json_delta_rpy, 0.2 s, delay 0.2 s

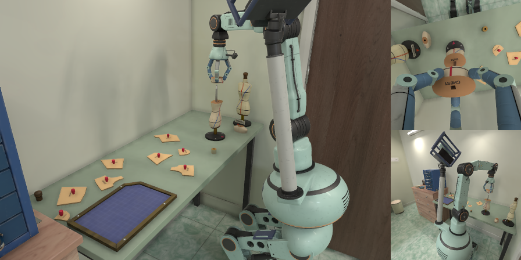R 372 -118 317, 0 1 -100, 61 79 1, 52, tips 0 -32 146, 28 17 146, -33 18 147. Base. Camera -317 1100 631, 52 -76 -39, -83 -56 0

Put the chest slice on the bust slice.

{"arm": {"grip": 0.26, "thumb": {"thumb_x": -1.0, "thumb_y": -1.2, "thumb_z": 0.0}}}
